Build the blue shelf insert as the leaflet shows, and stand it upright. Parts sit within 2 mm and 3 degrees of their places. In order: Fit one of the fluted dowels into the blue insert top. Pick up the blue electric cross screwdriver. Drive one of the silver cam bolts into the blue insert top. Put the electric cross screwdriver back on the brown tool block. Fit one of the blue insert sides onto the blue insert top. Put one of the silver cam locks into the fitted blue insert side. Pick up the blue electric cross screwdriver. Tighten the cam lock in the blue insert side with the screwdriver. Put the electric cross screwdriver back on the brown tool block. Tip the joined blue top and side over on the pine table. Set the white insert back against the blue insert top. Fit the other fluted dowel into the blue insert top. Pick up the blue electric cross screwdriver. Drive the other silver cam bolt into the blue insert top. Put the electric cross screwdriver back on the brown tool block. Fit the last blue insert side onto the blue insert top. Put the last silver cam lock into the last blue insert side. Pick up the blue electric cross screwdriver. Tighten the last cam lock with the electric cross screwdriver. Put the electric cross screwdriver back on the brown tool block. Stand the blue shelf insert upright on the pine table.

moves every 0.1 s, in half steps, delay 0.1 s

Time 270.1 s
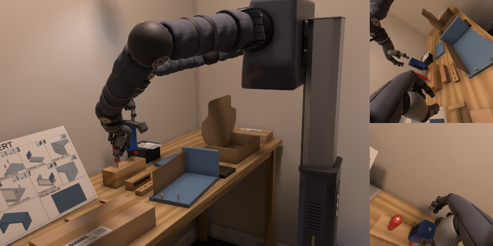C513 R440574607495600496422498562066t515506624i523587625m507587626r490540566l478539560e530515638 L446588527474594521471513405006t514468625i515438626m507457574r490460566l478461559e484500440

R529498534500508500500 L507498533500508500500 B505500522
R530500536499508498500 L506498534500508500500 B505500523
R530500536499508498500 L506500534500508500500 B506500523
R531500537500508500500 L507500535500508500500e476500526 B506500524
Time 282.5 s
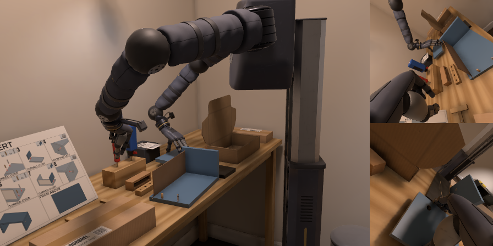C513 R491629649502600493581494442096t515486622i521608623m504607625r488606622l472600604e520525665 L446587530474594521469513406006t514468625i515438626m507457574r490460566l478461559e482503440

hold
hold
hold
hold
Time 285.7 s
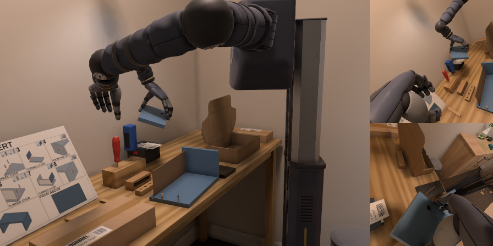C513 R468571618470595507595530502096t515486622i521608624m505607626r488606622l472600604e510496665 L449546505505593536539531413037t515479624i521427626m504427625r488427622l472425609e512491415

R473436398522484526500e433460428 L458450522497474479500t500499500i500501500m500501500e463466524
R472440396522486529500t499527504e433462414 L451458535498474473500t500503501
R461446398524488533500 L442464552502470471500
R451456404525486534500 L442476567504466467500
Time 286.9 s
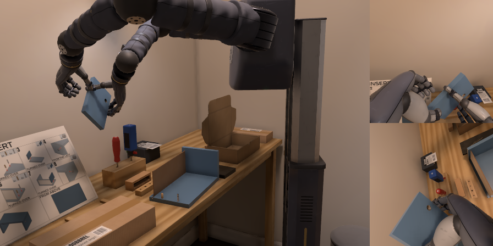C513 R424548567410535527544571555096t514486622i521608624m504607626r488606622l472600604e480484605 L417535546534574558591490460036t515479625i521428625m504428625r488427622l472425609e477477450

L515520517
hold
hold
L499500498
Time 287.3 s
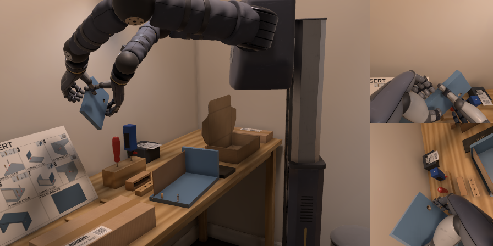C513 R424547567410534527543571556096t515486622i521608624m504607626r488606622l472600604e480485604 L419539549533574558591491461036t515479625i521428625m504428625r488427622l472425609e475478453

hold
hold
hold
R501500502
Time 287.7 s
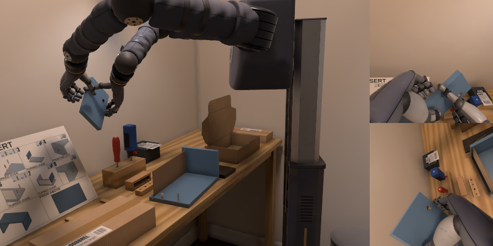C513 R423548567410534527543571556096t515486622i521608624m504607626r488606622l472600604e480485604 L419539549533574558591491461036t515479625i521428625m504428625r488427622l472425609e475478453

hold
hold
hold
R501498502 L481502507497502495500
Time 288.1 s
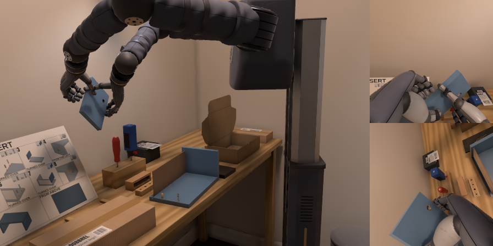C513 R423548567410534527543571556096t515486622i521608624m504607626r488606622l472600604e480485604 L419539549533574558591491461036t515479625i521428625m504428625r488427622l472425609e475478453

L467504515495502491500
Rt499525504m501486501 L480512517496502493500
L499516514
L510520517
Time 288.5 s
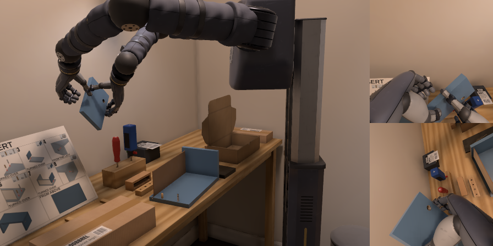C513 R423548567410534527543571556096t515486622i521608624m504607626r488606622l472600604e480485604 L415541552537574556590485460036t515479625i521428625m504428625r488427622l472425609e472480458

L517526520
L518530522
L514528520
L508516514
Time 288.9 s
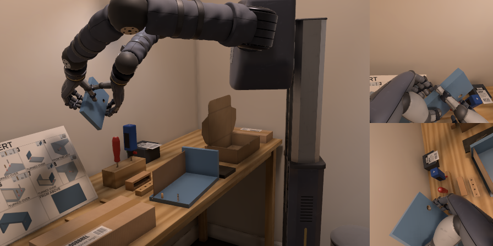C513 R423548567410534527543571556096t515486622i521608624m504607626r488606622l472600604e480485604 L418546556537574556590485460036t515479625i521428625m504428625r488427622l472425609e471482460

hold
hold
hold
hold
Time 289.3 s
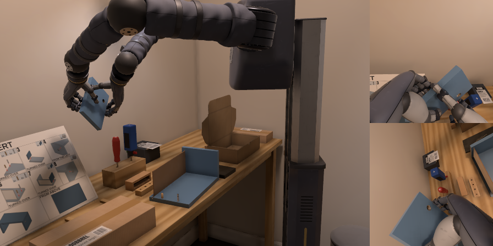C513 R423548567410534527543571556096t515486622i521608624m504607626r488606622l472600604e480485604 L418548557537574556590485460036t515479625i521428625m504428625r488427622l472425609e470483461

Rt500524504i499480505
L500500500
L501500497
hold
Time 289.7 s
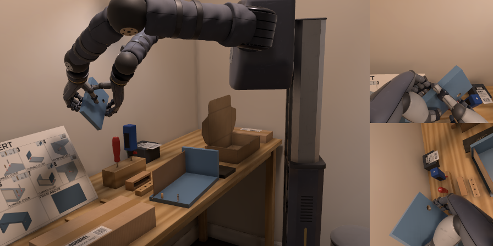C513 R423548567410534527543571556096t515486622i521607624m504607626r488606622l472600604e480485604 L418548557537574556590485460036t515479625i521428625m504428625r488427622l472425609e470483461

hold
hold
Lt500495500i500504500m500504500r500504500l501504500
Lt500494500i500505500r500505500l501505500
Lt500494500i500505500m500504500r500505500l500505500
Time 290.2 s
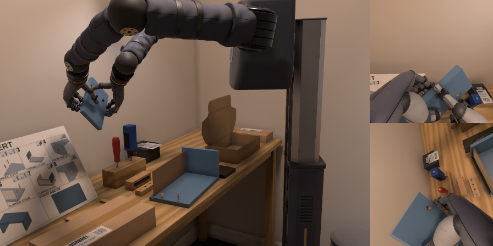C513 R423548567410534527543571556096t515486622i521607624m504607626r488606622l472600604e480485604 L418548557537574556590485460034t515478625i521429625m504429625r488428622l472426609e470483461

Lt500495500i500505500m500504500r500505500l500505500
Lt500495500i500505500m500504500r500505500l500505500
Lt500495500i500505500m500504500r500505500l500505500
Lt500495500i500506500m500504500r500505500l500505500
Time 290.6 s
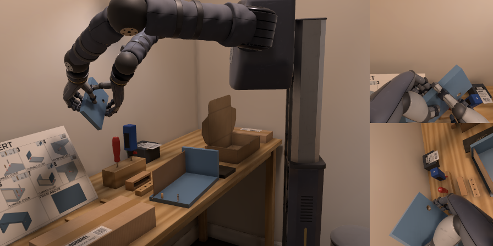C513 R423548567410534527543571556096t515486622i521607624m504607626r488606622l472600604e480485604 L418548557537574556590485460021t515470625i521436626m504434625r488435622l472433609e470483461

Lt500495500i500506500m500504501r500505500l500505500
Lt500500499i500501499m500504500r500505500l500506500
Lt500500499i500500499m500505500r500505500l500506500
Lm500506500r500505500l500506500
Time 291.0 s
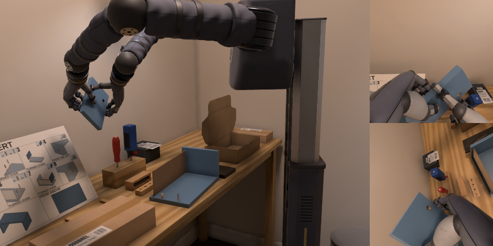C513 R423548567410534527543571556096t515486622i521607624m504607626r488606622l472600604e480485604 L418548557537574556590485460014t515468625i521438626m504439626r488441622l472439609e470483461

Lm500505500r500505500l500506500
Lt501485495i500508497m500503498r500501500l501500500
Lt503469487i499516494m500505496
Rt499523504i500482504m499485501 Lt505459479i499521491m501509494r500500499
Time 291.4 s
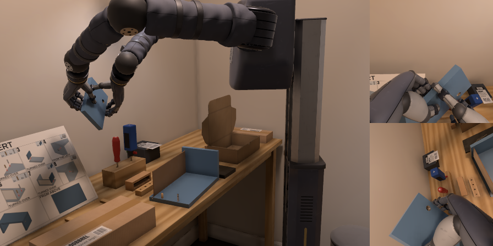C513 R423548567410534526543571556096t515486622i521607624m504607626r488606622l472600604e480485604 L418548557537574556590485460013t516468624i521439625m504443626r488446622l472446610e470483461

Lr501505498l500499500
Lt504463481i499522491m501511495r501508497
Rt499525504i501481505m500485501 Lr501507497
Rt498526504i501480505 Lr501507497
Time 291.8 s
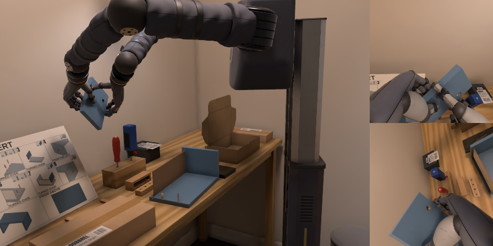C513 R423548567410534527543571556096t515486622i521607624m503606626r488605622l472600604e480485604 L418548557537574556590486460010t516465624i523439625m505442625r488445622l473443609e470483461

Rt498520504i500485504m500489501r500495501
Rt499506502i500495502m500496501r500499500
Rt500499500i499501500m500501500r500501500l500501499
Rt500499500i500503499m500502499r500503499l500502499
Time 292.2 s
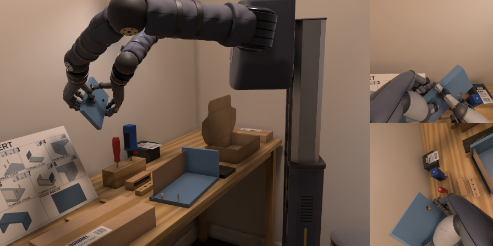C513 R423548567410534527543571556096t516485622i521607624m504606626r487605622l472600604e480485604 L418548557537574556590485460010t517466624i525440625m505442625r488445622l473443609e470483461

Rt500498500i500504498m500504498r500504498l500504498
Rt500498499i500507496m500504497r500505498l500505497
Rt500490494i500512491m500511492r500512493l499513490
Rt502490494i500516488r500509494l500511492
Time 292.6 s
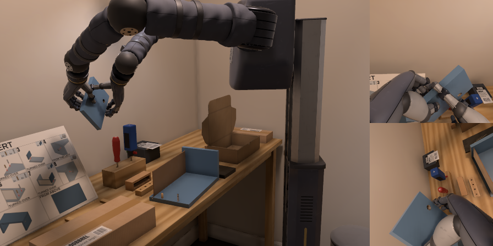C513 R423548567410534527543571556096t516481621i521610622m504610624r487609620l472604602e480485604 L418548557537574556590485460010t517466624i525440625m505442625r488445622l473443609e470483461

Rt500494495i500511491m500506495r500507495l500509493
Rt498499498i500500499r500503498l500503498
Rt497501500i500495504
Rt499501500
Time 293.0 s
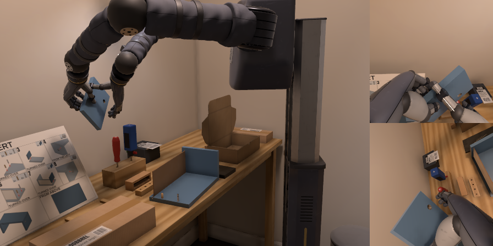C513 R423548567410534527543571556096t516474615i521624612m504619617r487619614l472616593e480485604 L418548557537574556590485460010t517466624i525440625m505442625r488445622l473443609e470483461

hold
Lt503462480i494522490m500510495
R506498499
R525490492e499504503
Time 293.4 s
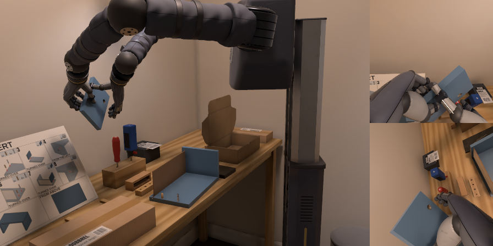C513 R423548567410534527543571556096t515474615i521619616m504619617r487620614l471616593e480485604 L418548557537574556590485460010t517466624i526441625m505442625r488445622l473443609e470483461

R552480486e501500509
R577470481e501490506
R593462481498502501500e503474501 L501498502501502502500
R603454486492506502500e509440495 L501506509500512507500i491521490m500509496r500508496
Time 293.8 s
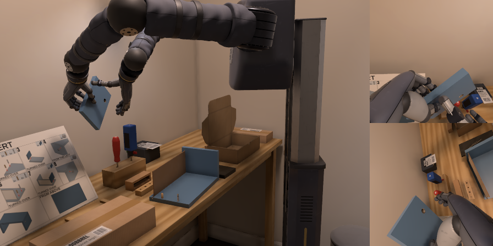C513 R433544564410534526543571556096t515474615i521619616m504619617r487620614l471616593e480484606 L418548557537574556590485460010t517467624i528443624m504443625r488444622l473443609e470483461

R605448501485510502500e517414506 L504518514498526513500
R588446536472518500500e526418552 L530526503497536518500e497536495
R565446571461526500500e531446605 L558532489496540521500e508528470
R533456596452532500500e542476647 L573532483497544523500e515528461
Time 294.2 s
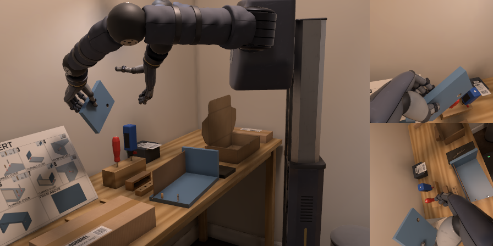C513 R454533565411536528546577544096t515474615i521619616m504619617r487620614l471616593e484470610 L420552558539578548583492445010t517467624i524441625m504443624r487446621l473443609e470489462

R510470608447534501500 L577534481497546523500e517532462
R499492602448538502500 L573534478498544520500e514532469
R499512586453542502500 L569536479498544520500e514534473
R506530566456544500500e555554598 L566538478498546520500e516532479
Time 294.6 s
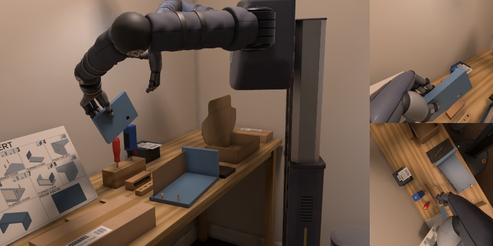C513 R459527587418547534550587501096t515474615i521619616m504619617r487620614l471616593e495468642 L436559553539586533561503421010t517467624i524441625m504443624r487446621l473443609e473495454

R513544555458546499500e554566584 L564538479499546519500e512528484
R519558544458546499500e554564573 L562538480499546519500
R524566537461548500500e551554560 L561536481498546520500
R529576530461548497500e550556550 L560536484497546518500
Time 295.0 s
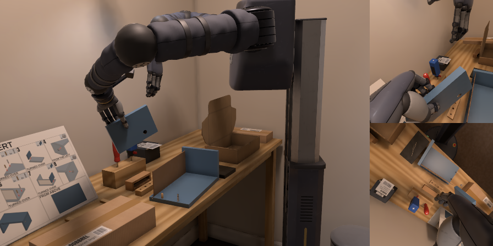C513 R462537599432560542543579457096t515474615i521619616m504619617r487620614l471616593e507481661 L450568548534592520530509405010t517467624i524441625m504443624r487446621l473443609e475501450

R529582522463548496500e550556542 L554534482498546517500
R529586513463550496500e547552537 L550530478499546519500
R526586505463550496500 L546528476499546519500
R525586495463550496500 L541522476499546519500
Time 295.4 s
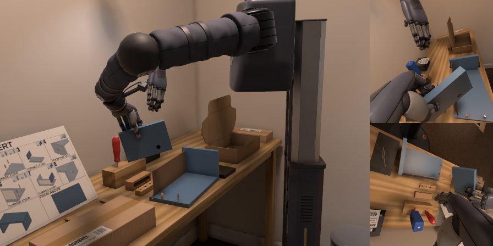C513 R468555605450574545521561424096t515475615i521619616m504619617r487620614l471616593e517493670 L462576543525597508495509401010t517467624i524441625m504443624r487446621l473443609e477505448

R525592488462550494500 L541524476498544520500
R521590476462548494500 L539520475498544520500e500496500
R517590465463548492500 L538524478499544519500
R512592449463548492500 L543536494498542517500
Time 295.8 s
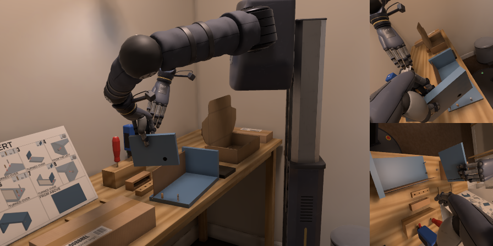C513 R474575602469587538491537408096t515475615i521619616m504619617r487620614l471616593e525504674 L470581537511599501461505408010t517467624i524441625m504443624r487446621l473443609e477506447

R509594437463548492500 L546548508499536514500
R509594432463548492500 L533542518501520509500
R509586437464544493500 L520530518499506503500
R508554458477528497500 L509514511
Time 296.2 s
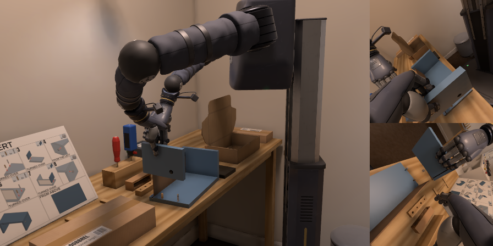C513 R477596589486597521459513410096t515475615i521619616m504619617r487620614l471616593e525520669 L478590538500600499439500421010t517467624i524441625m504443624r487446621l473443609e476510451

L505502504
Lt502461479m501509496r502506497
hold
hold
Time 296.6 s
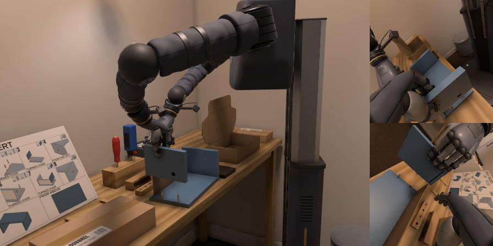C513 R478603583490599512448505415096t515475615i521619616m504619617r487620614l471616593e527528667 L479592540500600499439499421010t517467624i524441625m504443624r488445621l473443609e475511453

Li495523489r500505498
hold
L500498500
R499498498
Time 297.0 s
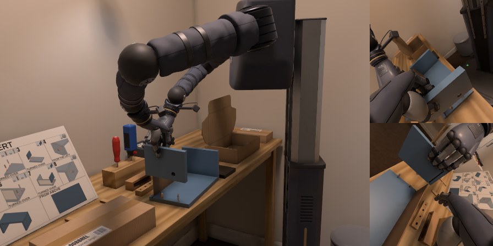C513 R478603583490599512448505415096t515475615i521619616m504619617r487620614l471616593e527528667 L479592540500600499439499421010t517466624i524441625m504443625r488445621l473443609e475511453

hold
R500500500
hold
L502498503
L504498507497498499500
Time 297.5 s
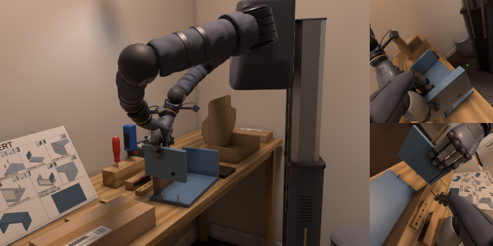C513 R478602583490599512448505415096t515475615i521619616m504619617r487620614l471616593e527528667 L479592540500600499439499421010t517466624i524441625m504443625r488445621l473443609e475511453

L504500511495496499500
L504500511494496497500
L503498510496496498500
L504498507
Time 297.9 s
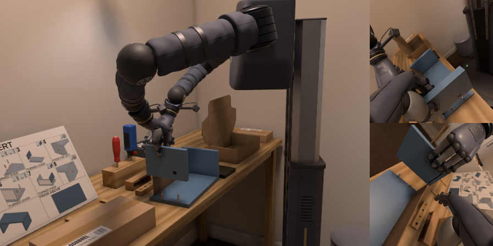C513 R478602583490599512448505415096t515475615i521619616m504619617r487620614l471616593e527528667 L480592542502600495441497419010t517466624i524441625m504443625r488445621l473443609e474511455

hold
L501498502
L499498503
hold
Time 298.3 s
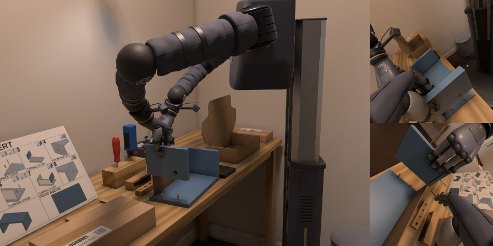C513 R478602583490599512448505415096t515475615i521619616m504619617r487620614l471616593e527528667 L480592542502600495441497419010t517466624i524441625m504443625r488445621l473443609e474511456

L499500503
L501498502e498496504
L504498502e496492505
hold
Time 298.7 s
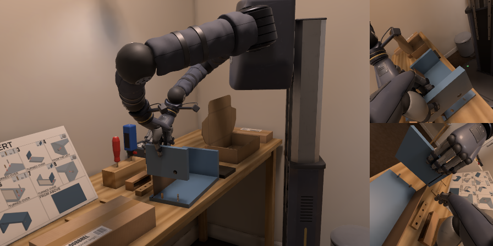C513 R478602583490599512448505415096t515475615i521619616m504619617r487620614l471616593e527528667 L480592543502600495441497419010t517466624i524441625m504443625r488445621l473443609e474511457

hold
hold
L501508502t501461480r501506497
L501520502
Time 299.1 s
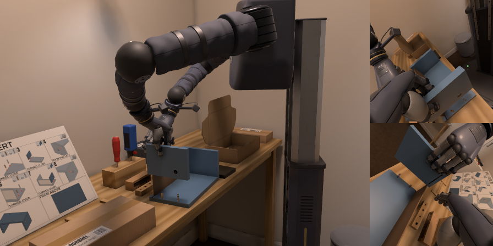C513 R478602583490599512448505415096t515475615i521619616m504619617r487620614l471616593e527528667 L480592543502600495441497419010t517466624i524441625m504443625r488445621l473443609e473510457

L501530502
L500536500
L502540499
L500538500
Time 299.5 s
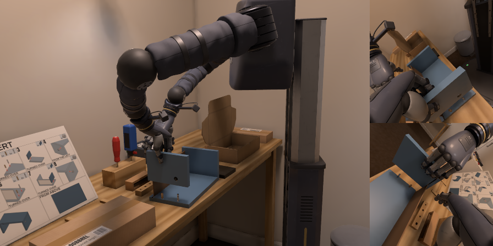C513 R478602583490599512448505415096t515475615i521619616m504619617r487620614l471616593e527528667 L480599543502600495442497419010t516466624i524441625m504443625r488445621l473443609e474514459

L500534500
L501526502
L500514500
hold
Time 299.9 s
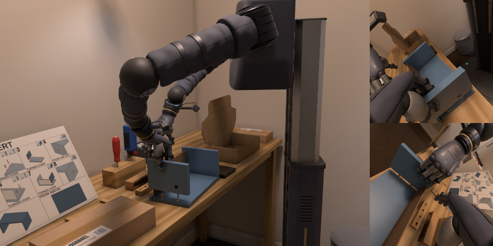C513 R478602583490599512448505415096t515475615i521619616m504619617r487620614l471616593e527528667 L481606544502600495441497419010t516466624i524441625m504443625r488445621l473443609e474519460

Lr501505498
hold
hold
hold
L501500502499498498500
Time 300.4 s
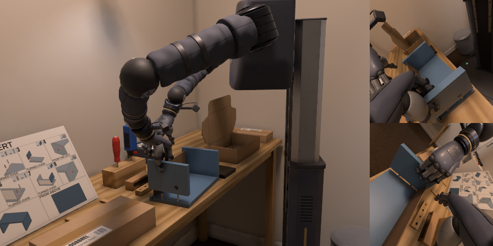C513 R478602583490599512448505415096t515475615i521619616m504619617r487620614l471616593e527528667 L480607543502600495441497419010t516466624i524441625m504443625r489445621l473443609e475519460

L501504502
L503508501e497498506
L502508499
L500508500
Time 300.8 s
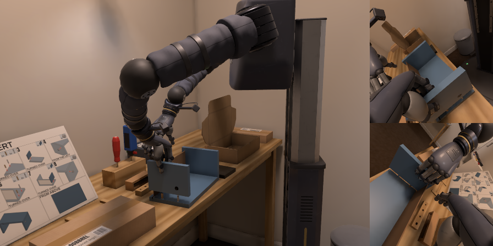C513 R478602583490599512448505415096t515475615i521619616m504619617r487620614l471616593e527528667 L481608544503600495442497418010t516466624i524441625m504443625r489445621l473443609e474519461

L500508500
L500508500
L500510500
L500510500
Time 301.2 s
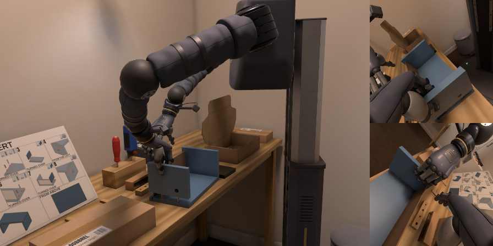C513 R478602583490599512448505415096t515475615i521619616m504619617r487620614l471616593e527528667 L481610544503600495442497419010t516466624i524441625m504443625r489445621l473443609e475520462

L500510500
L501512502
hold
hold
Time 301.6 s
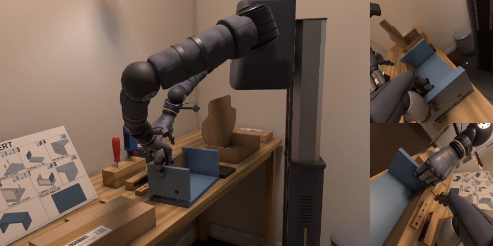C513 R478602583490599512448505415096t515475615i521619616m504619617r487620614l471616593e527528667 L481611544502600495442497418010t517466624i524441625m504443625r489445621l473443609e475521462

L500500500
hold
hold
hold
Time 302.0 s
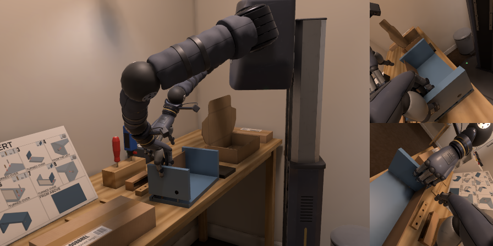C513 R478602583490599512448505415096t515475615i521619616m504619617r487620614l471616593e527528667 L480611543502600495442497418010t517466624i524441625m504443625r489445621l473443609e475521462

Lr500504499
hold
L503504501
L503508501r500505498
L503512501
L503516501
L503520501
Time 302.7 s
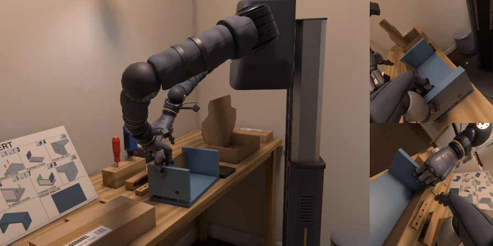C513 R478602583490599512448505415096t515475615i521619616m504619617r487620614l471616593e527528667 L481612544502600495442497418010t516467624i524441625m504443625r488445621l473443609e475522462

L503522501
L502522499
L502524499t504461479i496519491
L502528499
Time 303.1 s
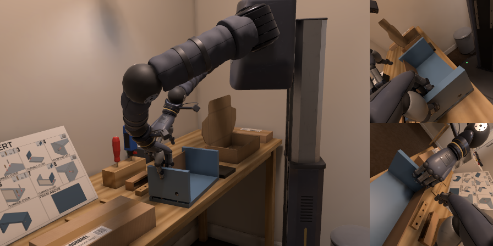C513 R478602583490599513448505415096t515475615i521619616m504619617r487620614l471616593e527528667 L481613544502600495442497418010t517467624i523441625m504443624r488445621l473443609e475523462

L503530501
L503532501
L502534499
L502536499
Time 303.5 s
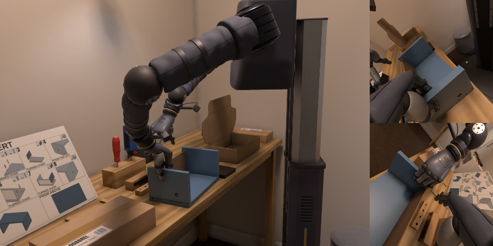C513 R478602583489599513448505415096t515475615i521619616m504619617r487620614l471616593e527528667 L481614544502600496442497419009t517467624i518442624m504444624r488446621l473443609e476524463

L502536499
L502536499
L497502502500500500500
hold
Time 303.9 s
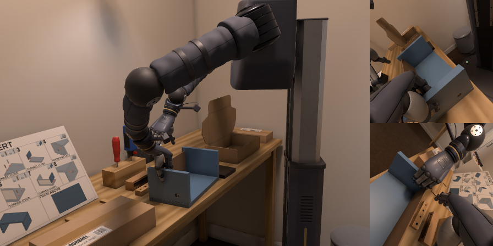C513 R478602583489599513448505415096t515475615i521619616m504619617r487620614l471616593e527528667 L481616544502600496442497419009t517467624i518443623m504444624r488446621l473443609e476525463

hold
hold
hold
hold
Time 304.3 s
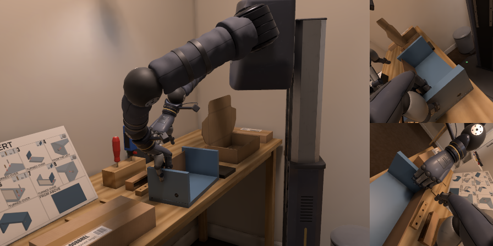C513 R478602583490599512448505415096t515475615i521619616m504619617r487620614l471616593e527528667 L480615544502600496442498419009t517467624i518442624m504443624r488445621l473443609e476525463

L498500501500500500500
hold
R500502500
hold
Rt500501501i500496503m500499502r500497502l500497502 Lt502466484i502517493m500508496
